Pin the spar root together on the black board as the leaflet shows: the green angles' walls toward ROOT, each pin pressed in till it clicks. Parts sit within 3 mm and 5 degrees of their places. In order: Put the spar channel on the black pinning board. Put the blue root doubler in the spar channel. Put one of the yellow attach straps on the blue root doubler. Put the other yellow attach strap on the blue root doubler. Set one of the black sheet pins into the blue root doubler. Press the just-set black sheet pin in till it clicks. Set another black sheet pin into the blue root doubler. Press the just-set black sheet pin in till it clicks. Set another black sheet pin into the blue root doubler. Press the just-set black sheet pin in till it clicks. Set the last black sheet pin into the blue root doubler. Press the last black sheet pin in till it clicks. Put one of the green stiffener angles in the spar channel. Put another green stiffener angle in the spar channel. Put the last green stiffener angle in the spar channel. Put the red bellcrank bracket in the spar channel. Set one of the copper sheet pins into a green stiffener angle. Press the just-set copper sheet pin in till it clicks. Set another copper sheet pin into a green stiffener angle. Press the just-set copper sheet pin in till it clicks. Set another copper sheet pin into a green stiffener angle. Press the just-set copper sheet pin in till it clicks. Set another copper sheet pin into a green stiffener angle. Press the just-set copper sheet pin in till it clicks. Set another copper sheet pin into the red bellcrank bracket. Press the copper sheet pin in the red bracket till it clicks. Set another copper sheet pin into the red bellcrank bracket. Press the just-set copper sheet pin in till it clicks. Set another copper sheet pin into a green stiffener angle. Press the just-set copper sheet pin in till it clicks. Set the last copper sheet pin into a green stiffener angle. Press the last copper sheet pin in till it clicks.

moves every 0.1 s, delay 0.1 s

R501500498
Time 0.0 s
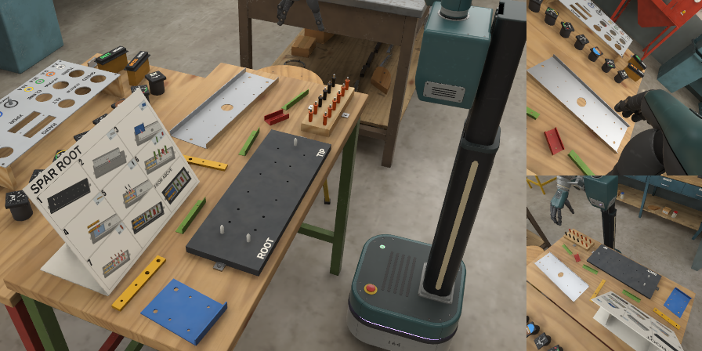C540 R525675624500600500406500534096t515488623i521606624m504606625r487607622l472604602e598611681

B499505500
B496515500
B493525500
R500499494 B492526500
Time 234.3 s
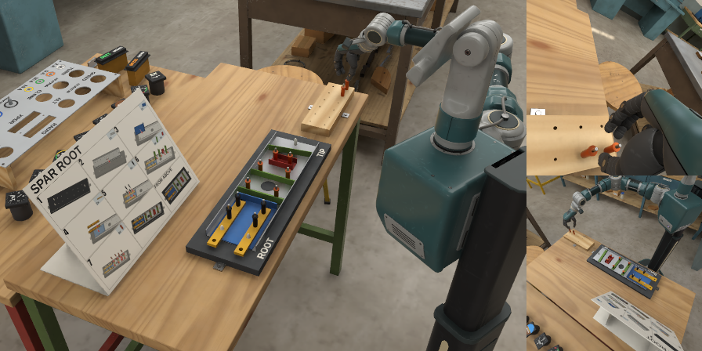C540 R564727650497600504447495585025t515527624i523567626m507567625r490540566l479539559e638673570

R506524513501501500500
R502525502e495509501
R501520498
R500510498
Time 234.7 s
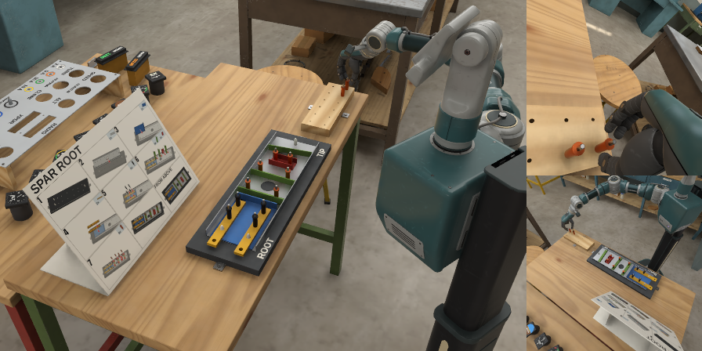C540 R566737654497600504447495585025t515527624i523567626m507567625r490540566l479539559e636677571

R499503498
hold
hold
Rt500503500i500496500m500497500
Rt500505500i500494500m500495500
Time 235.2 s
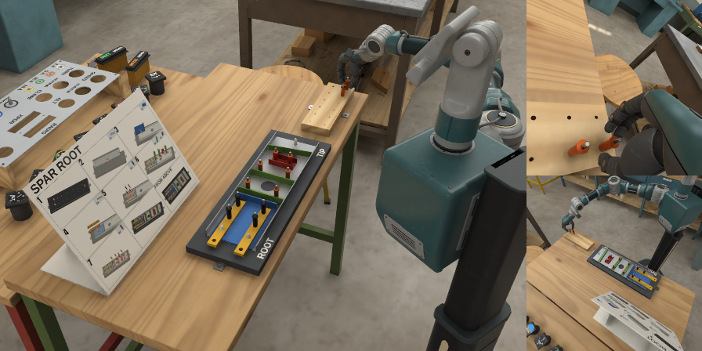C540 R566738654497600504448494585025t515527624i523567626m507567625r490540566l479539559e636678571

Rt500505500i500494500m500495500
Rt500505500i500493500m500495500
Rt500505500i500493500m500495500
Rt500504500i500493500m500495500
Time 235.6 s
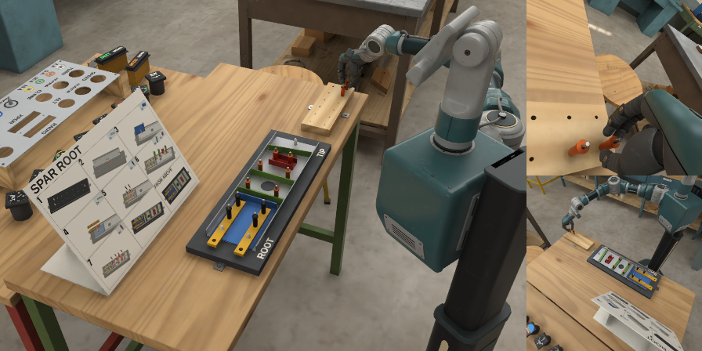C540 R566738654497600504448494585012t515533625i524559626m507560625r490540566l479539559e636678571

Rt500505500i500493499m500495500
Rt500500499m500497500
Rt500505498i499498499m500498499l500500499
Ri499499499r500500498l500500498
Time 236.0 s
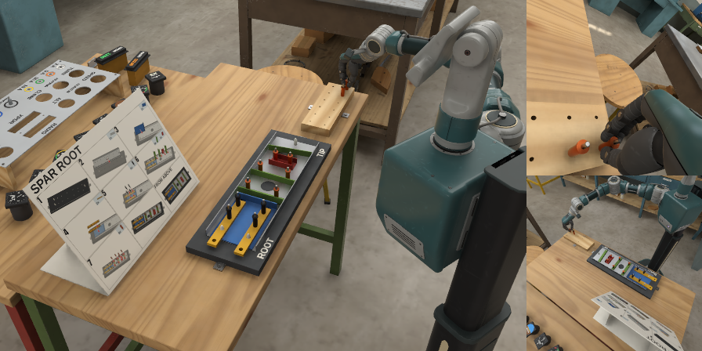C540 R566738654497600504448494585005t515534625i524553626m507557626r490540566l479539559e636678571

R500497498t501507499m500498499r500500497l500500497
R500483498i500498500
R498467497r500500498l500501498
R492458489500498500500
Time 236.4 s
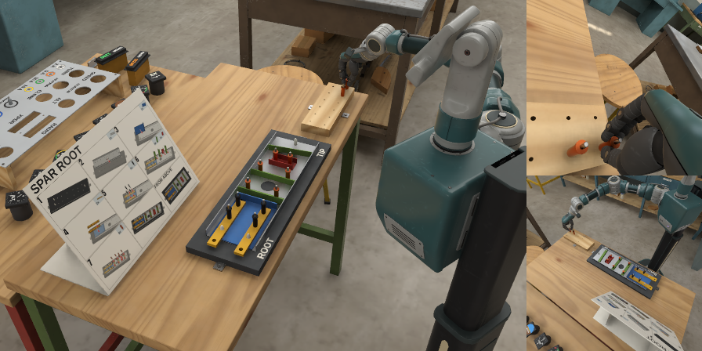C540 R566734654497600504448494585004t515536625i524554626m507557626r490540563l479539557e637675571

R486459480500496500500t500505498m499496498r500501498l500501499
R479473469500493500500e505486498
R472489461500491500500
R469500458500491500500
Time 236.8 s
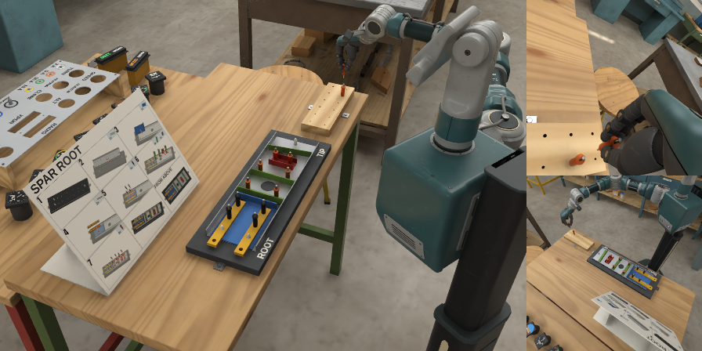C540 R559720644496600504441494581004t515536624i524553626m506557625r490541561l478540555e639669570

R469504458500491500500
R469506457500491500500
R469506457499491500500e494499501
R469506457499491500500
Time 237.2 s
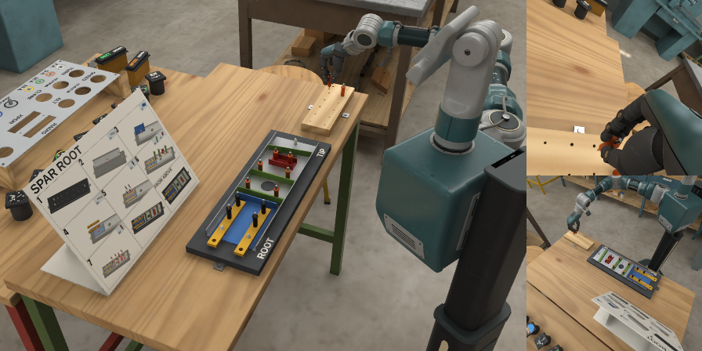C540 R545722626496600504431494572004t515536624i524553626m506557625r490541561l478540555e638669570

R469505457500490500500
R470506457500490500500
R469506457500491500500e484500503
R469506457500491500500e482500503
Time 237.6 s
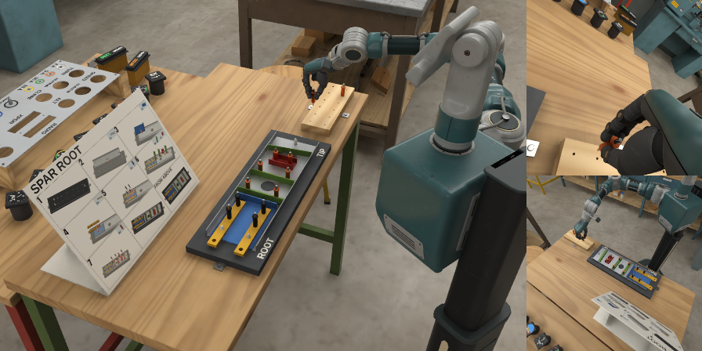C540 R532725608496600503421495561004t515536624i524553626m506557625r490541561l478540555e632670571

R469506457500490500500e479501503
R470507457499491500500e480501502
R470507458499491501500
R472506461500491500500
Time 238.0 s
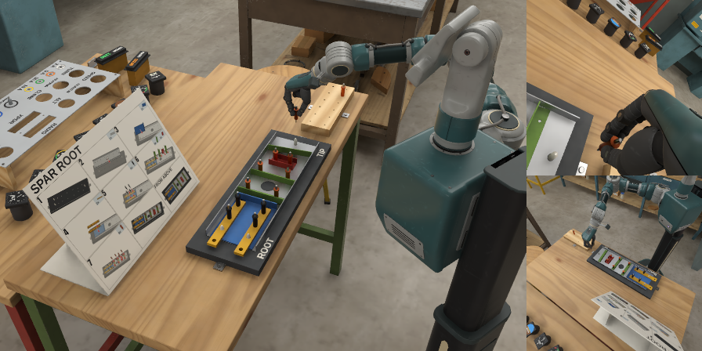C540 R517729588495600502412495548004t515536624i524553626m506557625r490541561l478540555e623670572

R474507464500492500500
R481511473500494500500
R489513483
R495509492500499501500
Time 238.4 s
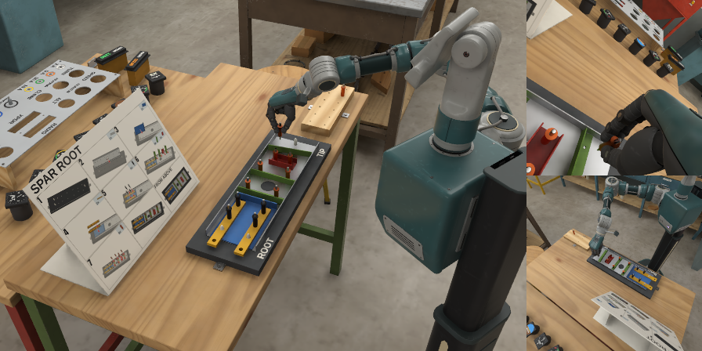C540 R509733577495600502409495540004t515536624i524553626m506557625r490541561l478540555e615673572

hold
R500500498t499504499i499497499m500497499
hold
hold
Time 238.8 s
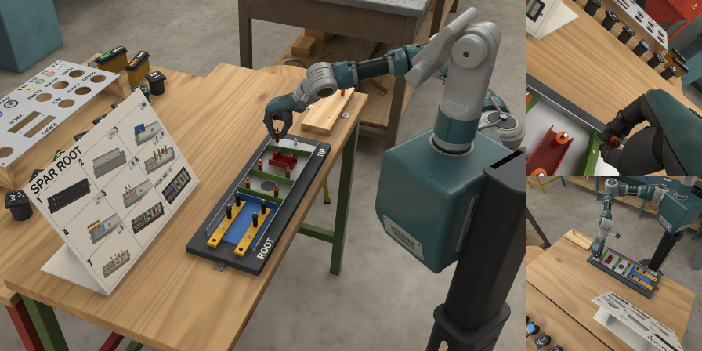C540 R508734576495600502408494540004t515536624i524553626m506557626r490541561l478540555e615673572

R500502498501500500500
R500504497
R500505497501500500500
R500504499e499499500
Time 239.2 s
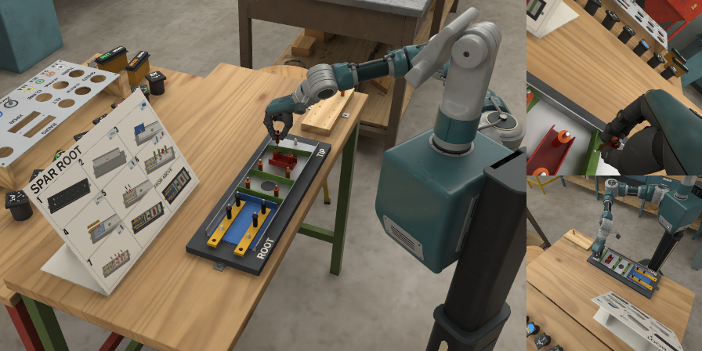C540 R508736576494600502408494540004t515536624i524552626m506557626r490541561l478540555e614674573

R501502501
R502500502
R502501501
hold
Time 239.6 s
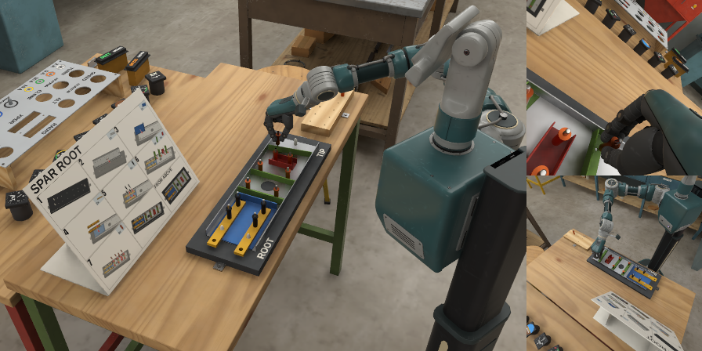C540 R509737576494600503408494540004t515536624i524552626m506557626r490541561l478540555e615674573

hold
R499500498
hold
hold
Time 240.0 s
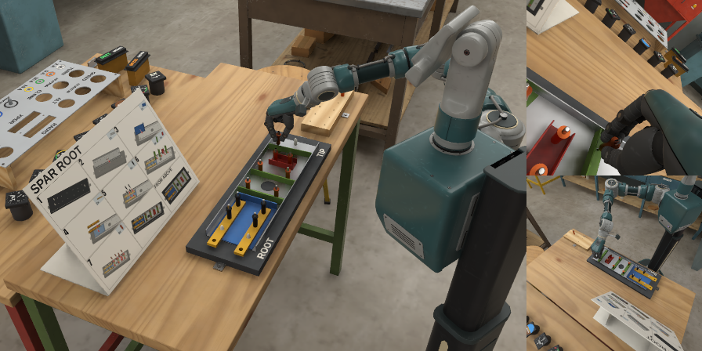C540 R508737576494600503408494540004t514536624i524552626m506557626r490541561l478540555e615674573

R500500499t501507498m500496498
R500501499t502511497i499496498m500494497r499501498l501500498
R501503498t502513496i499495498m500493497l501501498
R501505498i499495498r500501497
